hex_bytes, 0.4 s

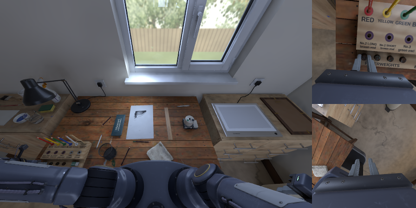R 471 496 -12, 0 100 0, 64 0 -76, 27. L -719 749 132, 0 98 21, 100 0 0, 17. Base. Head 0 50. Camera 781, 0 77 64, 100 0 0

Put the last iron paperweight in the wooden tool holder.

8047FE801800800800C138308088257F8596802FFF800800800800800
